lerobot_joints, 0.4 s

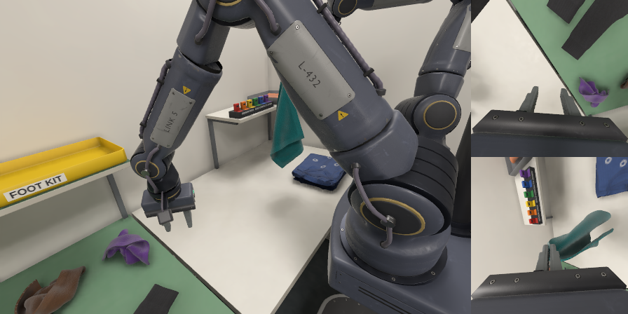R joints -32 -7 3 110 -50 57 -38, 432 -164 525, 70 -5 -71, -71 5 -71, 3. L joints 0 33 -29 102 18 35 -78, 478 334 193, 20 -16 -97, 63 78 0, 44. Torso joints 551. Base. Camera 51 542 563, 63 -66 -41, -75 -66 -9
{"right_j1.pos": -31.6, "right_j2.pos": -7.5, "right_j3.pos": 3.1, "right_j4.pos": 110.2, "right_j5.pos": -49.6, "right_j6.pos": 56.9, "right_j7.pos": -38.5, "right_grip.pos": 2, "left_j1.pos": 0.0, "left_j2.pos": 33.1, "left_j3.pos": -29.1, "left_j4.pos": 102.0, "left_j5.pos": 18.3, "left_j6.pos": 34.7, "left_j7.pos": -77.9, "left_grip.pos": 40, "t1.pos": 551.0, "forward.pos": 0.0, "left.pos": 0.0, "turn_left.pos": 0.0}

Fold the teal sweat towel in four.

{"right_j1.pos": -31.6, "right_j2.pos": -7.5, "right_j3.pos": 3.1, "right_j4.pos": 110.2, "right_j5.pos": -49.8, "right_j6.pos": 56.8, "right_j7.pos": -38.3, "right_grip.pos": 0, "left_j1.pos": 0.0, "left_j2.pos": 33.1, "left_j3.pos": -29.1, "left_j4.pos": 102.0, "left_j5.pos": 18.3, "left_j6.pos": 34.7, "left_j7.pos": -77.9, "left_grip.pos": 40, "t1.pos": 551.0, "forward.pos": -0.1, "left.pos": 0.1, "turn_left.pos": 0.0}
